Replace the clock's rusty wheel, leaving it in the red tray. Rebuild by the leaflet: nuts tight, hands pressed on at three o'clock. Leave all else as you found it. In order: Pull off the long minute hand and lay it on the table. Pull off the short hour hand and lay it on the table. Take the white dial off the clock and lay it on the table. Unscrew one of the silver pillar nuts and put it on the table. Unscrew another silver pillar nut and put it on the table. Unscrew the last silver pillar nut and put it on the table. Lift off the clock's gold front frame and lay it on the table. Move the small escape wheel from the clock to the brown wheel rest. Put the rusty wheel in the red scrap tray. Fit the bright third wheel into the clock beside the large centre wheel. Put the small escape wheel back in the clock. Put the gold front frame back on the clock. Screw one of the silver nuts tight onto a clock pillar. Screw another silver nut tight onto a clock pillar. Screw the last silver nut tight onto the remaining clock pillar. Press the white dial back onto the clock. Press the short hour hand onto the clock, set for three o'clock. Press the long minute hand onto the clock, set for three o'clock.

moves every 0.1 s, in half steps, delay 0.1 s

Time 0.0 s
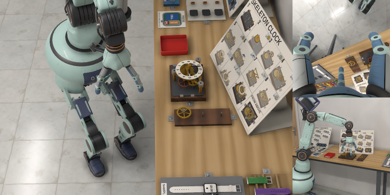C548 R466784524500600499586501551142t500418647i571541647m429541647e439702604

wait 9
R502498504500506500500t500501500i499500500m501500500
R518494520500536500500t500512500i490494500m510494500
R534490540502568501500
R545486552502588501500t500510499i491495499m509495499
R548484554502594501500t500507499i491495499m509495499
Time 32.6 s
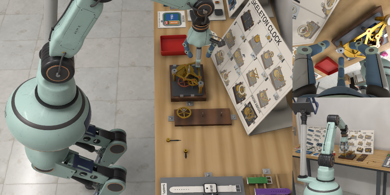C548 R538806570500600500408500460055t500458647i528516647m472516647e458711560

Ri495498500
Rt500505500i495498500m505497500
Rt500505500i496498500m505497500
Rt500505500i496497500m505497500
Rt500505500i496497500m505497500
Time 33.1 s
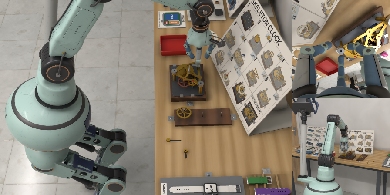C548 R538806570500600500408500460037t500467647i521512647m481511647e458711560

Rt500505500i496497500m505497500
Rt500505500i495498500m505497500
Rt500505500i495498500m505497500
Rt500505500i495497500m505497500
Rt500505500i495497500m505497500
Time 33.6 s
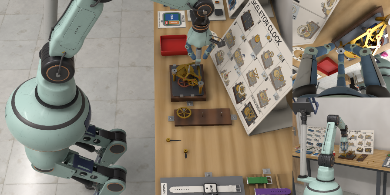C548 R538806570500600500408500460023t500474647i515509647m486508647e458711560

Rt500505500i495497500m501499499
Rt500505500i500500499
Rt500505500i500500499
Rt500505500m501500499
Rt500505500
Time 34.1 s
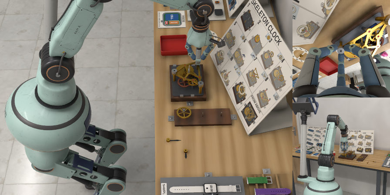C548 R538806570500600500408500460018t500482647i514508647m486508647e458711560

Rt500505500
Rt500501500i498498499m502499499
Rt500504497i492495496m508495496
R500500500t500508495i487492493m513492493
Rt500511495i486491492m515491492
Rm514492492
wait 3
R500498500500450500500
R500498500500400500500
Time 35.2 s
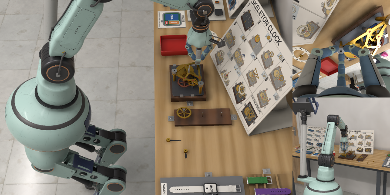C548 R538806570500600500411500455014t500484646i512508646m488508646e458711560

R502500501500386500500
R502500501500384500500
R500498500500382500500
R500498500500382500500
R500500500502384501500
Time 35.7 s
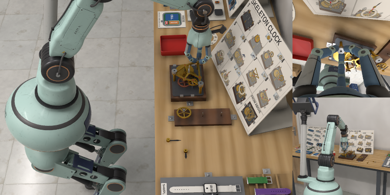C548 R538806570501600499499499400014t500485646i512508646m488508646e458711560

R499500502502382501500
R499498502500382500500
R499498502500382500500
R499500502500382500500
R500500500500384500500
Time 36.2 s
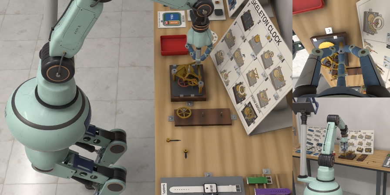C548 R538806570501600499590499456013t500485646i512508646m488508646e458711560

R499498502499384502500
R499498502499384502500
R498500499502384501500i488490492m513491492
R498500499500384500500
R498498499500380500500
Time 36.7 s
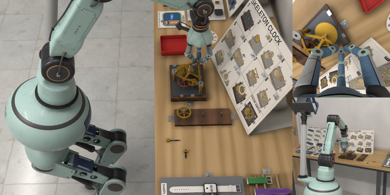C548 R538806570501600500579499561013t500485646i512508646m488507646e458711560

R498498499499384502500
R498500499499384502500
R498500499500382500500
R498498499500384500500
R501498498500384500500t500507496i491493495m510494494
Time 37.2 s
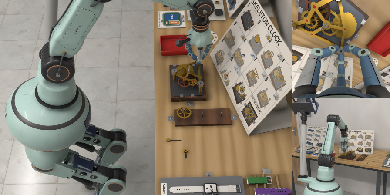C548 R538806570501600500469501595013t500484646i512508646m488507646e458711560

R501500498500382500500t500503499i497497499m504498499
R501498498500390500500t500499500i501500500m499501500
R500498500500432500500t500497500i503501500m497501500
R500500500500484500500t500495500i504502499m496502499
R500500500500546500500
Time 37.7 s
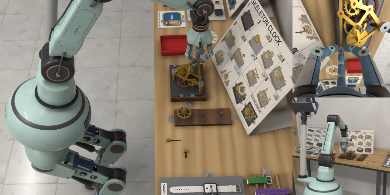C548 R538806570501600500414501550020t500481646i515510646m485509647e458711560

R500500500500594500500t500498500m497502500
R500500500500614500500i502500500
R500500500500618500500
R500500500500616500500
R500500500500618500500
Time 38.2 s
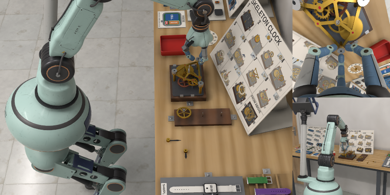C548 R538806570501600500497500600025t500479646i518510646m482510646e458711560

R500500500500618500500
R500502500500616500500
R500502500500618500500
R500500500500618500500
R500500500500616500500
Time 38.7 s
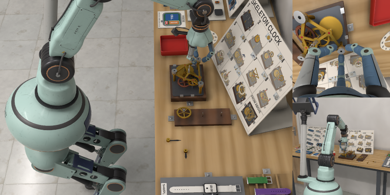C548 R538806570501600500589499546025t500479646i518510646m482510646e458711560

R500500500500618500500
R500500500500618500500
R500500500500616500500
R500500500500616500500
R500500500500616500500
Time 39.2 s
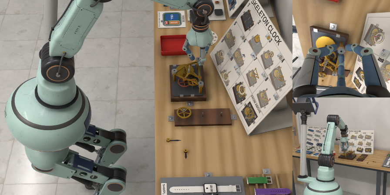C548 R538806570501600499586499449025t500479646i518510646m482510646e458711560

R500500500500616500500
R500500500498618499500
R500500500498618499500
R500498500501618498500
R500498500501616498500
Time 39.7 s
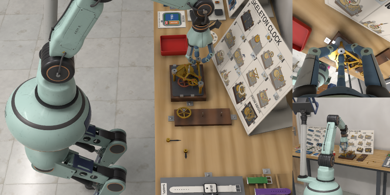C548 R538806570501600500480500402025t500479646i518510646m482510646e458711560

R500500500500616500500t500505500i497498500m504498500
R500502500500618500500
R500500500500606500500t500505500i497498500m504498500
R500500500500566500500t500505500i497498500m504497500
Rt500500499i496498500m504497500
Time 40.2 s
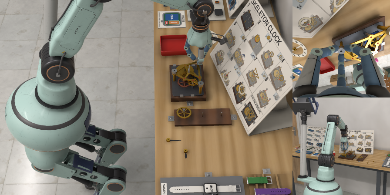C548 R538806570501600500410501457018t500483647i515508646m486509647e458711560

Rt500501500i499500500m501499500
Rt500505498i495498498m505497497
R500500500500492500500t500510496i490495495m510494494
R500500500500450500500t500513494i487493492m514492492
R498500499500406500500
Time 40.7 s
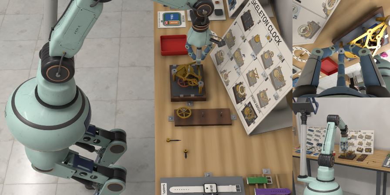C548 R538806570501600500412501453015t500485647i514508646m487507646e458711560

R498500499500388500500t500511495
R500498500500384500500m514494492
R500498500500384500500i489492494
R500500500500382500500
R501500498500384500500
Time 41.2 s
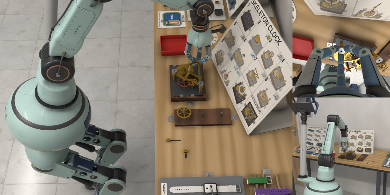C548 R538806570501600500499500400014t500485647i513509646m487506646e458711560

R501498498500382500500i489490493m514496493
R500498500500382500500
R500500500500382500500
R500500500500382500500
R502498501500382500500
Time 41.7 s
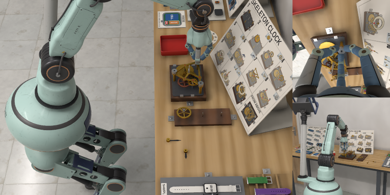C548 R538806570501600500590499456014t500485647i513508646m487507646e458711560

R502500501500384500500
R502500501500384500500
R502498501499382502500
R500500500499384502500
R499500502500384500500
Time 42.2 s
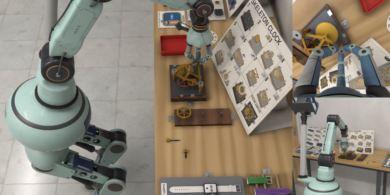C548 R538806570501600499579500561014t500485647i513508646m487507646e458711560

R499498502500382500500
R499500502500382500500
R499500502502382501500i489491493m515496492
R499498502502382501500
R499500502500384500500t500508496i492493495m511497495
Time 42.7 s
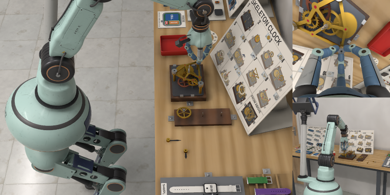C548 R538806570501600500479500598014t500485647i514507646m488507646e458711560

R497500501500384500500t500503499i497498499m503498499
R497498501500392500500t500499500i500502500m498499500
R498500499500432500500t500497500i502503500m497501500
R498500499498486499500t500496500i504503500m496503500
R500500500500546500500
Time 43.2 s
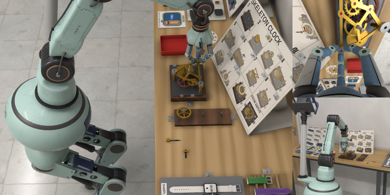C548 R538806570501600500413501549019t500482647i515509646m485508647e458711560

R500500500500594500500t500498500i501500500
R500500500500614500500i501500500
R500500500500616500500t500499499
R500500500500616500500
R500500500500616500500t500499500
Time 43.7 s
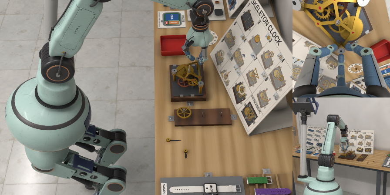C548 R538805570501600500487501599025t500479647i518510646m482510647e458711560

R500500500500616500500
R500500500500618500500
R500500500500618500500
R500500500500618500500
R500500500500616500500
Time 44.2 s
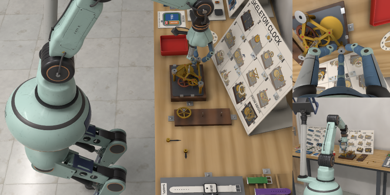C548 R538805570501600499583500556026t500479647i518510646m482510647e458711560

R500500500500618500500
R500500500501618498500
R500500500501618498500
R500500500500616500500
R500500500500616500500
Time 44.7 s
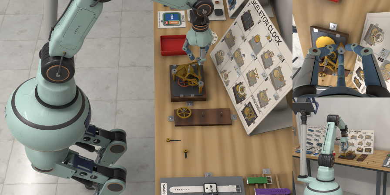C548 R538805570501600500580499440026t500479647i518510646m482510647e458711560

R500500500500616500500
R500500500500616500500
R500500500500616500500
R500500500498618499500
R500500500498616499500
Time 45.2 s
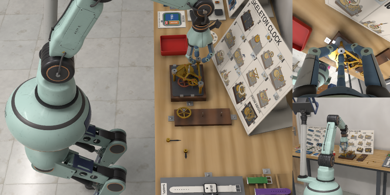C548 R538805570501600500492500400026t500479647i518510646m482510647e458711560

R500500500500618500500t500505500i496498501m505498500
R500500500500618500500
R500500500500610500500t500506500i496498500m505497500
R500500500498566499500t500505500i494497500m505497500
Rt500501500m500499500
